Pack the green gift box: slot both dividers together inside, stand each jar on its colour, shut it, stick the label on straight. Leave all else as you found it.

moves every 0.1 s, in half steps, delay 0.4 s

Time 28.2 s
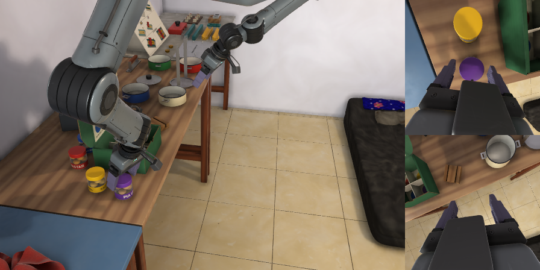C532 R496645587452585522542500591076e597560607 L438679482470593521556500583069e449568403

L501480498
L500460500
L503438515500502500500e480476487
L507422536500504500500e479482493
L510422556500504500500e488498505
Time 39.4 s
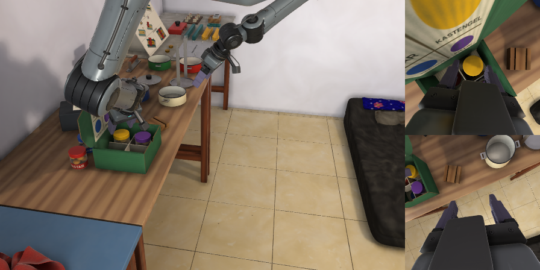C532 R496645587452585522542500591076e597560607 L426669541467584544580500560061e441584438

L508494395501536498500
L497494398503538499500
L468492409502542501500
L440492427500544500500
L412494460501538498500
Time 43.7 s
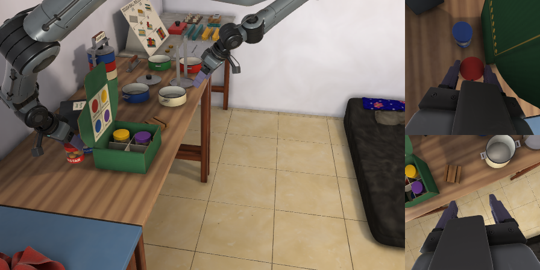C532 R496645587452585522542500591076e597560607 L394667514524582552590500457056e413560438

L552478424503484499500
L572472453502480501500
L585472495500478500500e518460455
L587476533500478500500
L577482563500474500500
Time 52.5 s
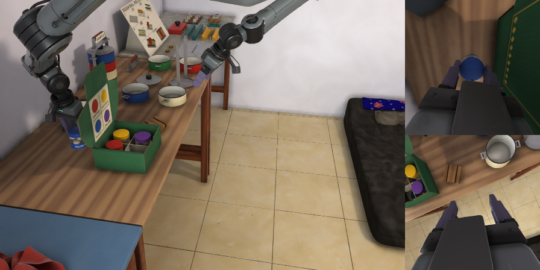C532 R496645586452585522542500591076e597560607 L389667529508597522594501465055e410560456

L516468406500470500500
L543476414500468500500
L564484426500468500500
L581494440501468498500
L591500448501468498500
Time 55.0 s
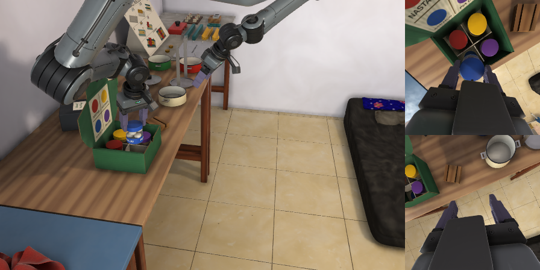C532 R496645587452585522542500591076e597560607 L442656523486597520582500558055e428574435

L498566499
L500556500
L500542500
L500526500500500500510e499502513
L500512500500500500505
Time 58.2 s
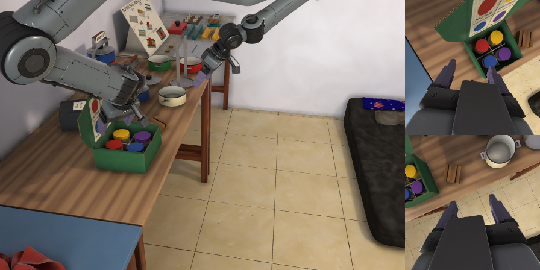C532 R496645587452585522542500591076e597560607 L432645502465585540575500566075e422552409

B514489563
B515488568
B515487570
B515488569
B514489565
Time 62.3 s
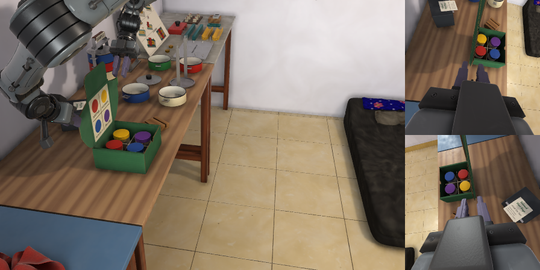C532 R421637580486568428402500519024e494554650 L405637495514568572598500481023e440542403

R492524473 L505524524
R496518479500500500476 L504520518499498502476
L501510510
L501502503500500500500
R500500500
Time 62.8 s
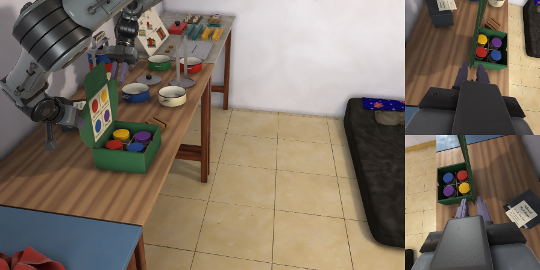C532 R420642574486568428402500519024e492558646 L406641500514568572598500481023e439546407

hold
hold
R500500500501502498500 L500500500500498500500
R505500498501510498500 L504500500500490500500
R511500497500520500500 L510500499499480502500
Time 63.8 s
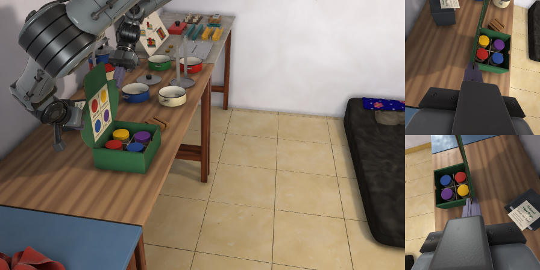C532 R420644571480568429404499526002e495560646 L408644502508568573599500490001e441548406

R517500482498542499500 L520500509500456500500
R515500481498542499500 L519500511500456500500
R513500480498544499500 L518500512500458500500
R512500479498544499500 L519500515502458501500e522534514
R510500478500542500500 L518500517502456501500
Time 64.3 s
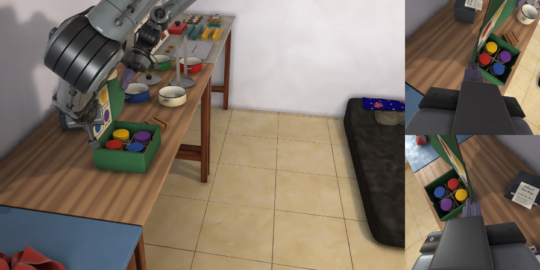C532 R426644569454568443422499563002e512561648 L414644503478568570595500530001e454551398

R508500477499542502500 L517500519501458503500
R509502475498542503500 L517502519503458504500
R510504474498542503500 L517504519503458504500
R510504474499542506500 L519504520503458506500
R513506473498540512500 L521506521505460512500
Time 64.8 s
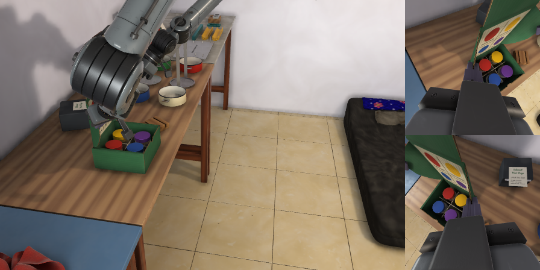C532 R430644563433568470459499591002e525571637 L420644506449568552571500570001e463563402

R517510473497540517500 L524510518507462516500
R519514474499536522500 L527516517509464521500
R523520476500530530500 L530520512509468528500e579556588
R529526482501520535500 L533526507511478534500e594540570
R530532487504512539500 L534530501511488538500e592526561
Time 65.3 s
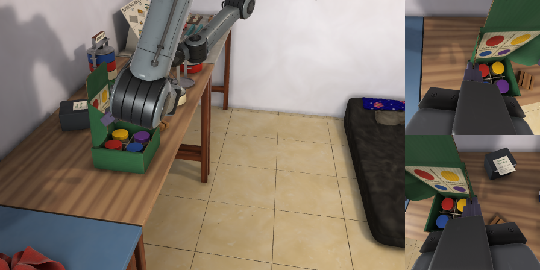C532 R433645557422563500499498600002e535585611 L425645511428563529538501593001e475582420

R529536489507506541500 L531534497509496542500e584518563
R527538492508500539500 L528536495507500541500e573514570
R521530496508498532500 L523530497504502534500e557508571
R515522497506498522500 L515520497502502524500e541504562
R506512497503500511500 L507510499
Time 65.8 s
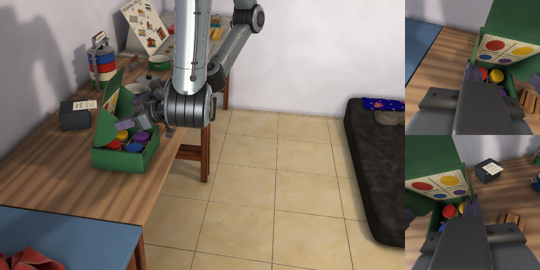C532 R440651553409538518520500598002e538589594 L432651512409538516517499599001e493591437

L503504502
R500502500
hold
L502498501499500502511
L499498502
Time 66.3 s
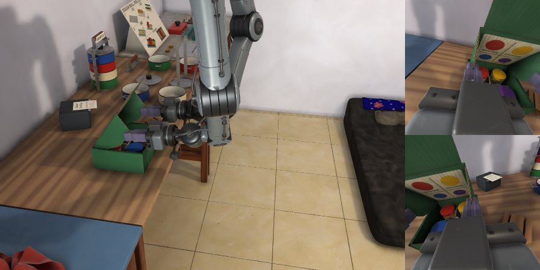C532 R445658552402512519519500598002e535591579 L438658511402512518518500598001e507593453

L500498500e509498496
L519496495e524494490
L538494485497502498534e537492475
L536482477485510494500e531484428
L522470469471518491500e516476390
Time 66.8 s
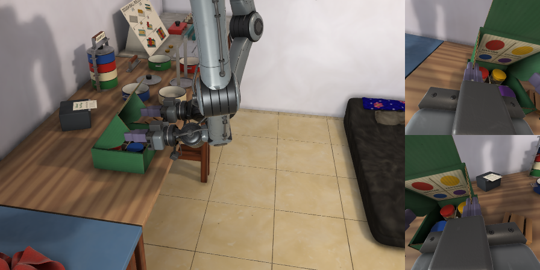C532 R445658552402512519519500598002e535592579 L438658511402512518518500598008e508593453

L507462467463524488500e497468377
L495460472461526488500
L491458472459528487500
L491460475460528485500
L491460479460526485500
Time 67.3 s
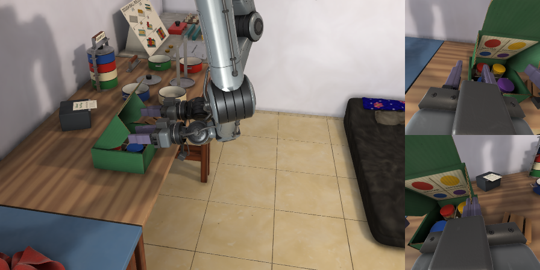C532 R445658552402512519519500598002e535591579 L445654507404519523525511596047e514590438

L487460486459526487500
L483462493459528487500
L479462500459528487500
L478462506458526486500
L477462512458526486500
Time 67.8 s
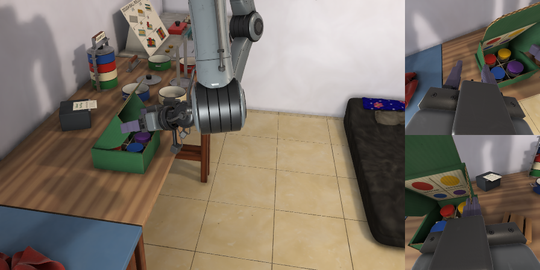C532 R445658552403512519519500598002e535591579 L442642499418546534554541574047e503577407

L474464522459526487500
L473464528460526485500e455528539
L474468527464524487500e447532553
L475472525467520489500e430534568
L483476530474518490500e394524579
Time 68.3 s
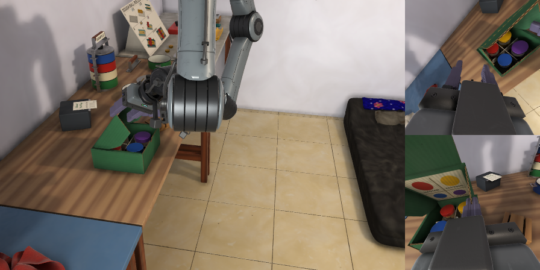C532 R445658552403512519519500598002e535591579 L437632500433567532574554540047e494574403

L492480535484514491500e359492563
L493490517488508493500e346454542
L488496500486504497500e371444531
L488498500488504498500e415456526
L493496508489506496500e443470523
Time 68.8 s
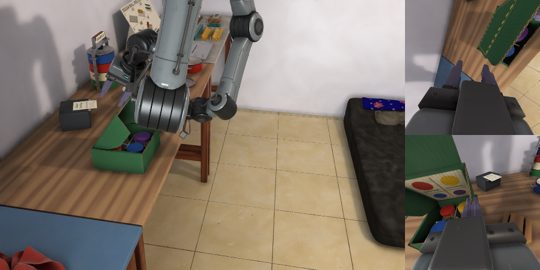C532 R445658552403512519519500598002e535592579 L431623508448583520585553505047e476582418

L494492510489506496500e461480521
L491490511489506496500e477488517
L497494521490506497500e486498522
L506502556490506497500e492514548
L514510586491506495500e503528573
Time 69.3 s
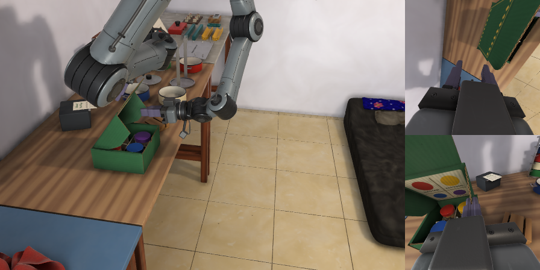C532 R445658552403512519519500598002e535591579 L429621512452587514587549492047e444570428

L527520584e506528575
L535528561e509522558
L541534525500500496500
L543540501499500490500
L537550495497500485500
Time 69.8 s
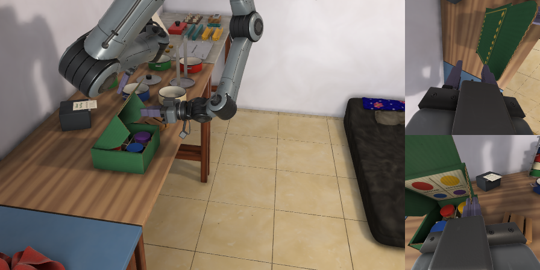C532 R445658552402512519519500598002e535591579 L430622526456590508588544483047e443573443

L527558497496500482500
L514560499496500482500
L501556498496500482500
L494546499498500483500
L490536497499500486500
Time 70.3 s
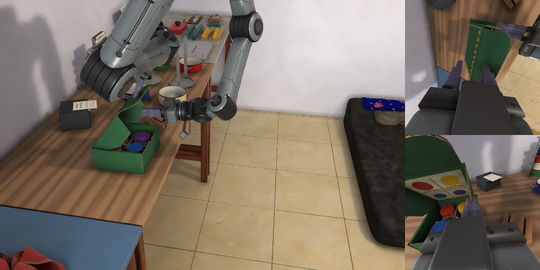C532 R445658552402511518519500598002e535592578 L440633531464593506591537483046e456584446

L493520496498500492500
L495508497
hold
hold
hold
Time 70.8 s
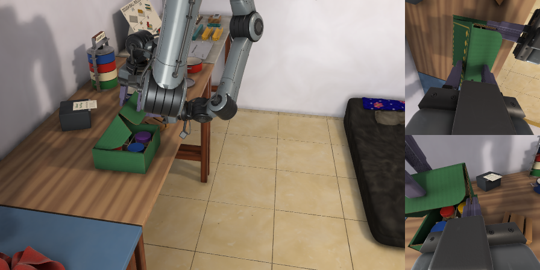C532 R445658552402512518518500598002e535592579 L440644531478598504596522482047e478592450

R498498499500500500510
hold
hold
hold
hold
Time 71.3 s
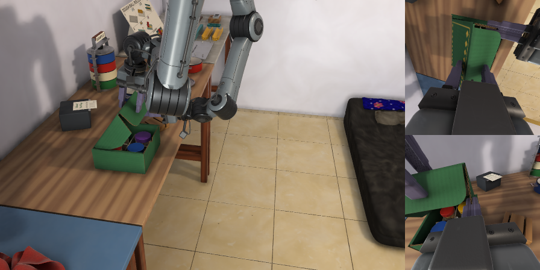C532 R445658552402512518518500598002e535592579 L439644531479598504596521482047e479592451

hold
R505500498
R524498498e524492493
R550496493e546486491
R577492493497500498500e566478496
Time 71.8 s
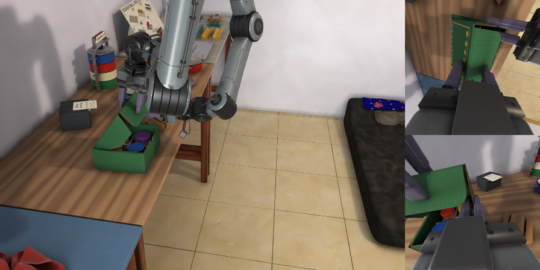C532 R445658552402512518518500598012e535592579 L439644531479598504596521482047e479592451

R589484501490500497500e576470512
R574482528473496494500
R545480550458494493518 L499504497501500503500
R518480558451494493500 L504512497503500511500
R499482552449494492500 L511522497503498523500
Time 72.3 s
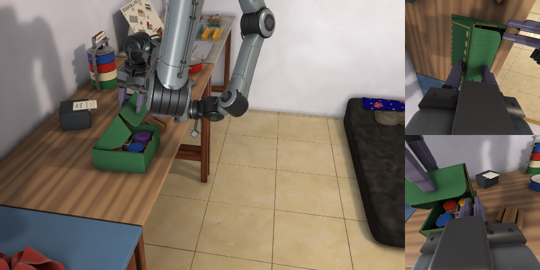C532 R457656551403513518518502598012e545589578 L439644531479598504596521482047e479592451

R475486545450492491500 L519532495505498532500e489496482
R447488541450492491500 L521540496505498540500
R427490537450494491500 L524544495506500542500
R416492536450494491500 L519540495507500541500
R412494535450492491500e449492563 L517536494507500533500
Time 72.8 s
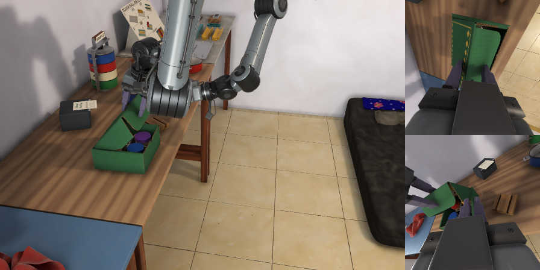C532 R464651565404527503515545588022e558577606 L442649530465593506592536484047e479592448

R411496537450492491500e444494556 L514532496504500525500e543506506
R408500538452494492500e443498544 L511530497503500520500e550506505
R410508542452494492500 L513528498502500513500e543506506
R409518548456494492500 L510522499500500500500e523502499
R413528553463494493500 L511522497495502484500
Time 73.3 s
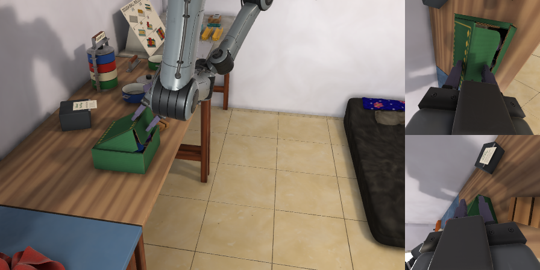C532 R441649575407531482516580558030e546574624 L448659529436576511575565487047e486593448

R420538554467496493500 L515526497493502464500
R424546554472496493500 L518528496491502451500
R428548556473496494500 L523532497489502446507
R436546554478498495500 L531540494488502443500
R457538540484498496500 L538556494489504450500
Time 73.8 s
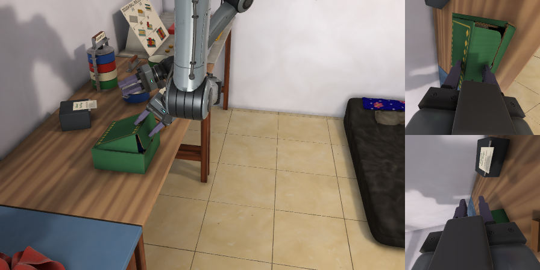C532 R418654586410528467519594527030e532577628 L449662529436576511575565488051e491593449

R524494493504500500500 L510502503501498498500
hold
hold
hold
hold
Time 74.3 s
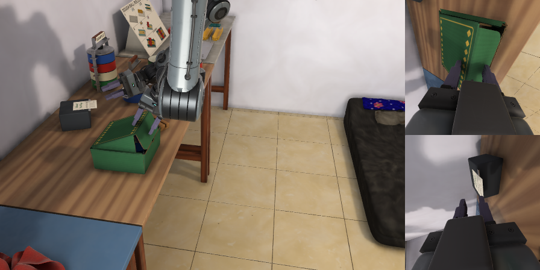C532 R402662597412523459520597511030e513583622 L448661529452588508586548486047e487593447

L503500499
hold
hold
hold
R495510481504492493500 L495490502499502497460
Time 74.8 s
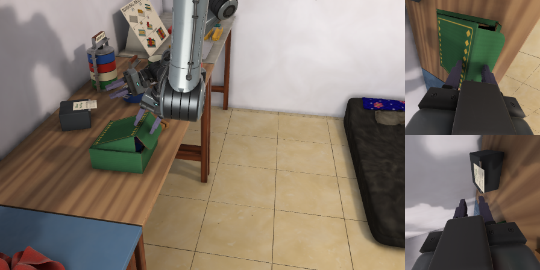C532 R405661595411524460521597512030e516582623 L450662529454589508588546487047e488593447

R487520461508484486500 L490478501498502492460
R475528438511474481500 L485472503498502487460
R471538420513466473500 L485472503498502487500
R474538412515462469500 L483474502497500485460
R481536414516460468500 L482476504497500485471
R491528417518462469500e403480485 L485480503497500485500
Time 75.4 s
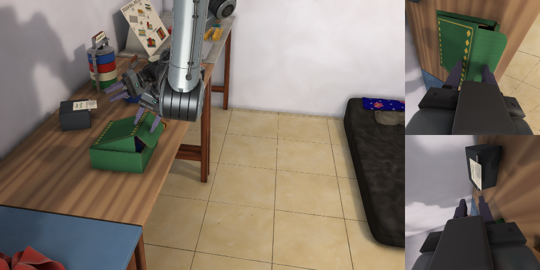C532 R404665589417532454527595518030e510582624 L449659529459591507590542485047e486593446

R498522417518462469500 L487484502498500487500
R505516421516462468500 L493492501499500493500
R510510421515460469500
R512508424515462469500
R512506429514466471500 L500500500
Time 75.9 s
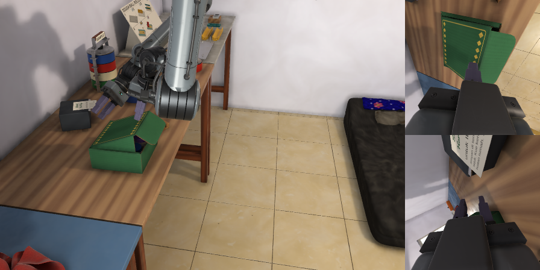C532 R399673568446557438540582541030e489579622 L445652530471595505594530484000e485593447

R513504443512474479500
R515504460507484488500
R521506475504492493500
R518504480
R511502488
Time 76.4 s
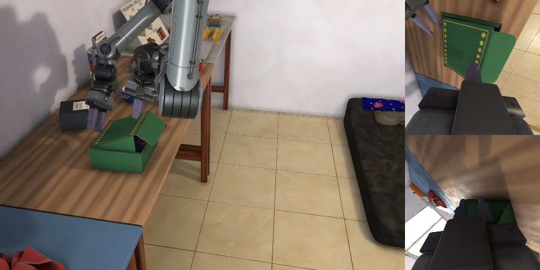C532 R401676545491576436541561568030e460572601 L443651530474596505595527484000e486593448

R504502497
hold
hold
hold
hold
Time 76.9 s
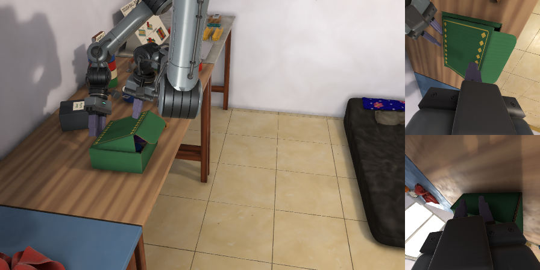C532 R405677540498578438540557572030e459572598 L444651530474596505595527484000e486593448

R501502498
R502502497
hold
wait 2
L506496501501500507540
L513494501501500514540
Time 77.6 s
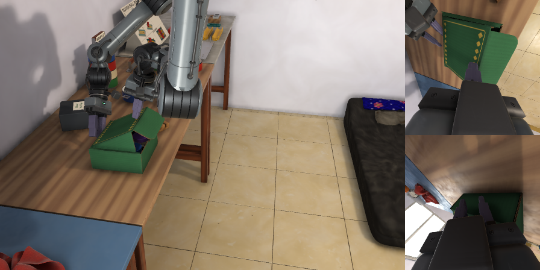C532 R405677539498578438540558572030e459572598 L444651530474596505595527484000e486593448

L521494496503500523540
L530494496507500529540e419482510
L529500498506500526540e416478531
L523504499503500520540e411470544
L524504506503502515540e395454565
L517506498503500515540e386438581
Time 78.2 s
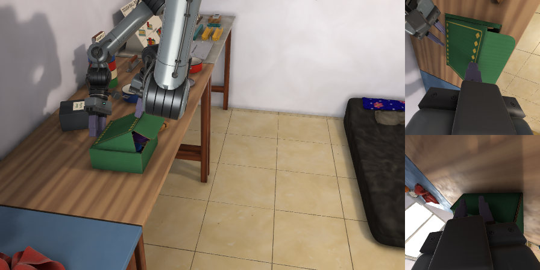C532 R405677539498578438540558572030e460572598 L446650530464593507592537484000e476591446

L511508488500498516500e413440586
L506508490499500513500e455458573
L503512499501500507500e495494520
L490518501e520520468
L481514501e523524446
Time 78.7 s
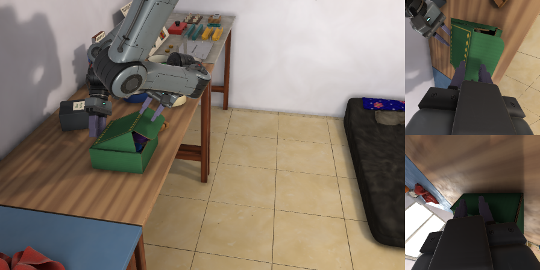C532 R405678539498578438540558572030e460572598 L453651529444582511581557487047e445576466

L476508502e515514449
L473502508499502497500e515510453
L474500506e517512457
L483500502499500497500
hold
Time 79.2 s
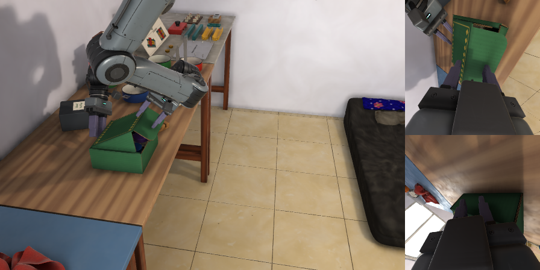C532 R405678539498578438540558571030e460572598 L451654529440579511578561487052e446578464

hold
hold
L489502503501502498500
L481504505498502495500
L479508504497502485500
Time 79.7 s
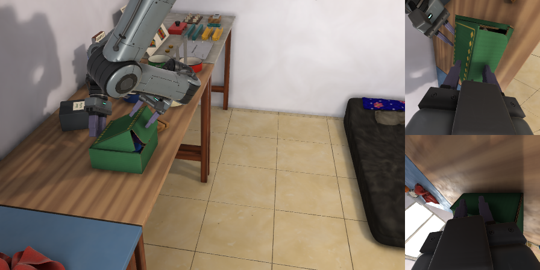C532 R405677539498578438540558571030e460572598 L446655530442581510579559486052e450580455

L482512504498500478500
L489520496499500486500
L497524496499500497500
L501526498500500509500
L507524499503500515500
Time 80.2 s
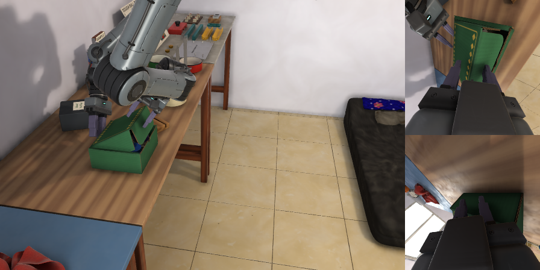C532 R405677539498578438539558572030e460572598 L443655531447584510583554484052e457583447

L507518499504500518500
L505514498503500515500
L503508499501500510500
hold
L500500500
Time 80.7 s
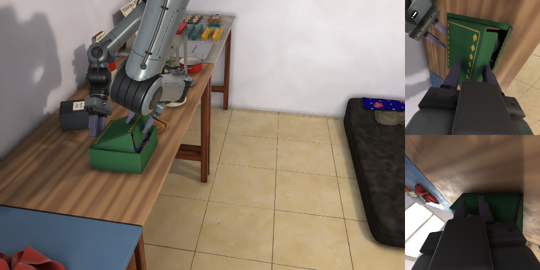C532 R405677539498578438539558572030e460572598 L444662530447584510583554485052e461586446

hold
L500502500502500501500
L505506498502500505500
L508510498501502510500
L508510498498502495500
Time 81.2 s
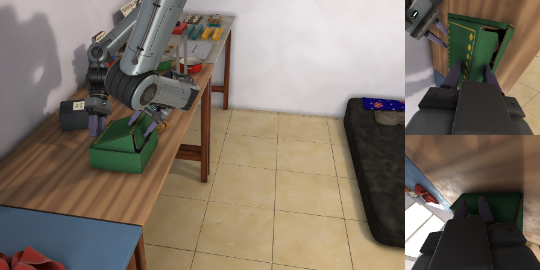C532 R405677539498578438539558572030e460572598 L444663530442581511579559485052e460585449

L510510499494500474500
L513510498492500461500e552512440
R500500500 L515512497492500457500e574518450
R492498514 L517518494493500464500e584522473
R481496533499504502500 L518528492495500472500e577520497
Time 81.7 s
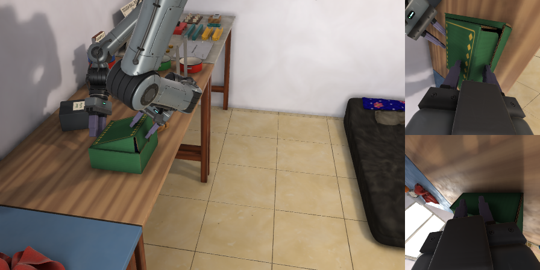C532 R405677539498578438540558572030e460572598 L446665530444582511580557484052e461586450

R480492553492514510500 L515532494496500482500
R487488568486528517500 L511528497498500492500
R494486584483536523500 L508524502
R494482588483540527500e605518591 L505518503501500498500
R492480589482542529500 L500498500
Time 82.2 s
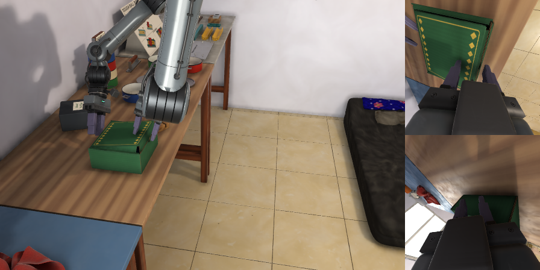C532 R402676545493577436541561568030e461572602 L450671528473596505594527482052e481591441

R494480588480540528500 L497472498500500500460
R495480591480540528500 L472458501500500500460
R495480596480542528500 L442456502500500500460
R495480603480540528500 L419462505499500497460
R496478605483538527500 L410470505499500497468
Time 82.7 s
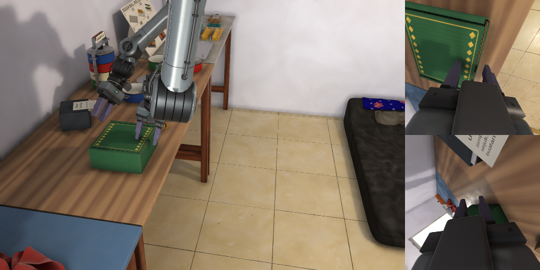C532 R400672567456561434545578543030e483576622 L451673529475597505595526482051e482591442

R499482589487532520500 L407476503
R501488560490522513500 L411478503
R499494531495512509500 L427482503
R499498511 L451486502500500500500
L474492502
